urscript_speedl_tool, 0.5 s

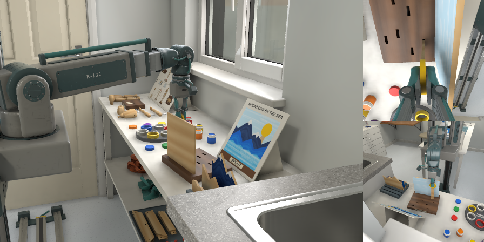R -1 381 1320, 0 100 0, -88 0 -48, 5. Camera 562, 0 28 96, 100 0 0

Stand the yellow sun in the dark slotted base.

speedl(in_tool([0.001, 0.001, 0.025, 0.00, 0.00, 0.00]), a=5)
rq_move(255)
